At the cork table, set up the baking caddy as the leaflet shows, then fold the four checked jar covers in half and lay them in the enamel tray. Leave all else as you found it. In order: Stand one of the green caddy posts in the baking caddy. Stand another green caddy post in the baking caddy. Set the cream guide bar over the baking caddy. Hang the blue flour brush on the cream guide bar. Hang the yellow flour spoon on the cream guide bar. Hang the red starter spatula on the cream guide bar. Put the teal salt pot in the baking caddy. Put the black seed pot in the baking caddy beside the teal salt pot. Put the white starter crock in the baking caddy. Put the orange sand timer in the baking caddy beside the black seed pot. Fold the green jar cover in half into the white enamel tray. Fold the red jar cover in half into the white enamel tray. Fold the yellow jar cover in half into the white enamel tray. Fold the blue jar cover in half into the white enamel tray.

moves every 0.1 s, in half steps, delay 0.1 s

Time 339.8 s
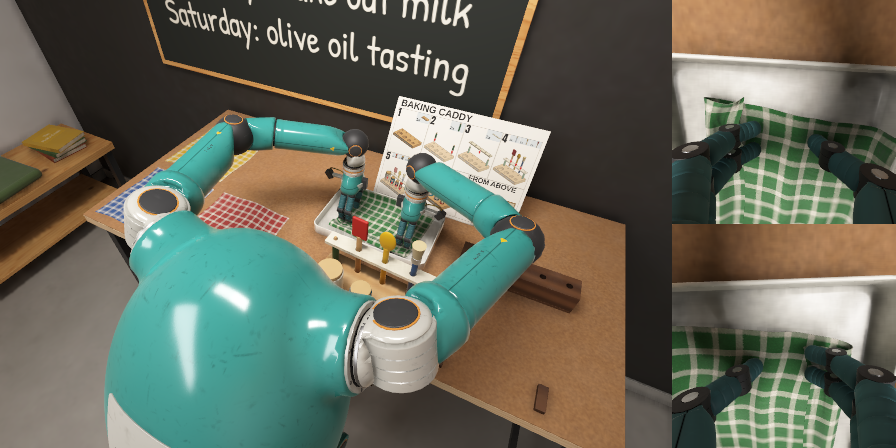C546 R551701436499600499455499411040t500471645i512528646m488528646e583634369 L513702461500600500545500589045t500532646i512470647m488470647e439632453

Rt500505500 Lt500495500i500505500m500505500
Rt500504500i500496500m500496500 Lt500495500i500505500m500505500
Rt500504500m500496500 Lt500495500i500505500m500505500
Rt500504500i500496500m500496500 Lt500495500i500505500m500505500
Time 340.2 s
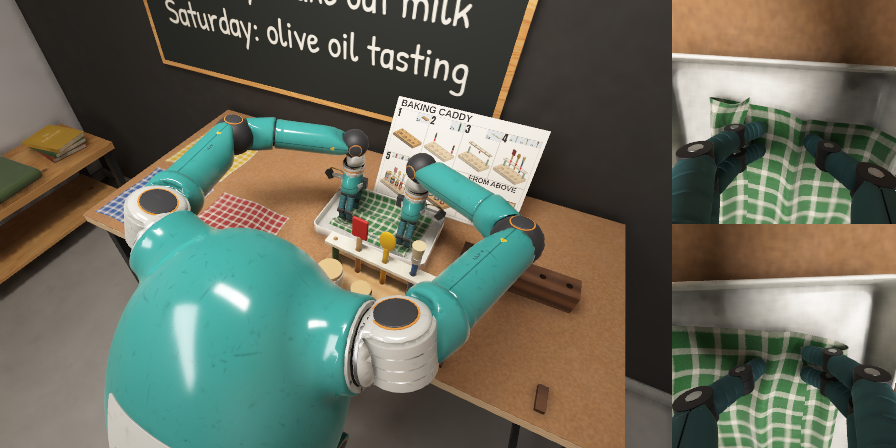C546 R551701436499600499455499411031t500474645i512524646m488522646e583634369 L513702462500600500545500589034t500527645i512476646m488476647e439632453

Rt500504500m500496500 Lt500495500i500505500m500505500
Rt500504500i500497501m500496501 Lt500496500i500504500m500505500
Rt500505500i500497501m500496501 Lt500496500i500504500m500505500
Ri500497501m500496501 L500510500t500496500i500504500m500505500
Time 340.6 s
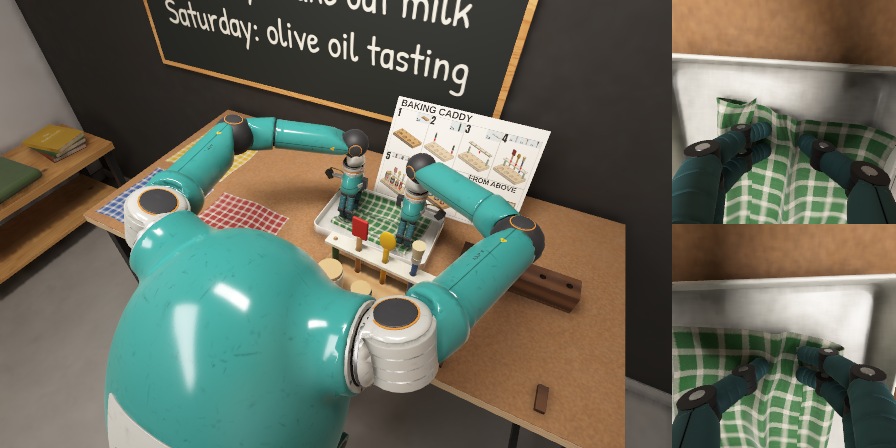C546 R551701436499600499455499411024t500478645i512520646m488518646e583634369 L513702462500600499545500589022t500521645i512481646m488482646e439632453

Rt500505500i500496500m500496500 Li500504500m500504500
Rt500505500i500496500m500495500 Lt500497501i500504501m500504501
Ri500496500m500496500 Lt500497501i500504501m500504501
Rt500504500m500496500 Lt500497501i500504501m500504501
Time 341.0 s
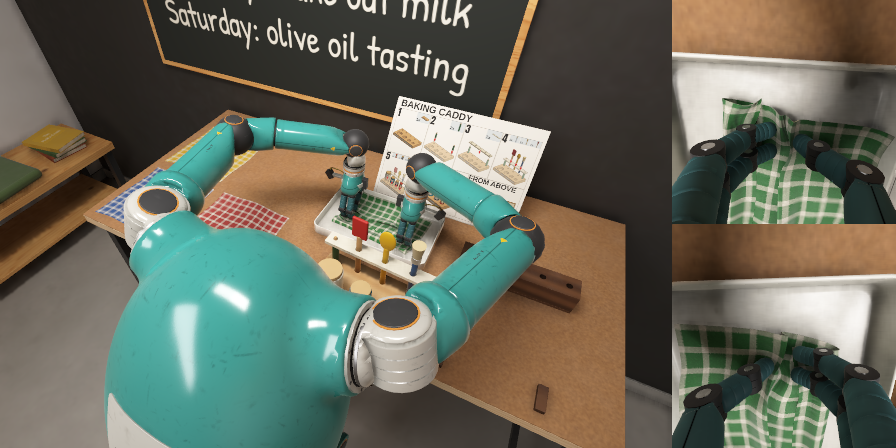C546 R551701436499600499455499411014t500483645i512515646m488512646e583634369 L513702461500600499545501589013t500516645i512486646m488487646e439632453

Rt500504500i500497500m500496500 Lt500496500i500505500m500505500
Rt500504500i500497501m500496501 Lt500496500i500505500m500505500
Rt500504500i500497501m500496501 Lt500496500i500505500m500505500
Rt500504501i500497501m500496501 Lt500496500i500505500m500505500
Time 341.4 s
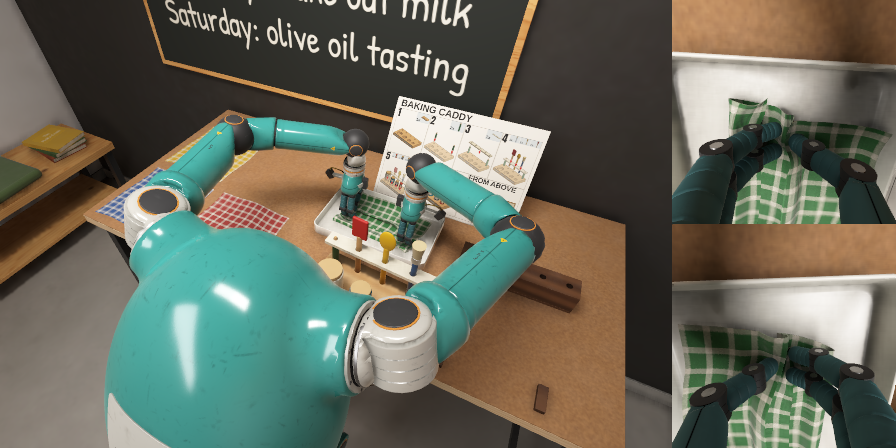C546 R551701436499600499455499411006t500487645i512512646m488508646e583634369 L513702461500600499545501589003t500512645i512491647m488492647e439632453

Rt500505500i500496500m500495500 Lt500496500i500505500m500505500
Rt500506500i500495500m500494500 Lt500501500i500505500m500506500
Rt500507499i500495500 Lt500495498i500505498m500505498
Rt500502499i500495500m500498499 Lt500483492i500513493m500513493
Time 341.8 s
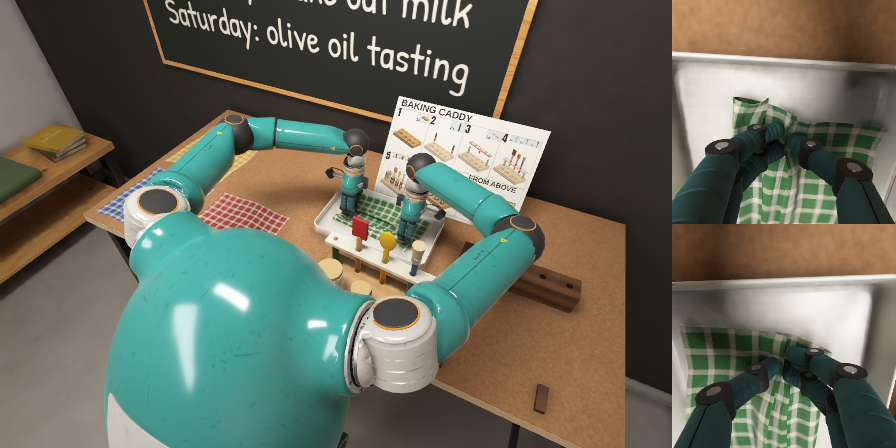C546 R551700436499600500455499411001t500488647i512508647m488505648e583634369 L513702461500600499545501589000t500512646i512494647m488496647e439632453

Ri500494500 Lt500473485i500520489m500519488
Ri500494500 Lt500471483i500522488m500522487
R502512499t500504498i500498499m500497499
Rt500515493i500492495m500489495
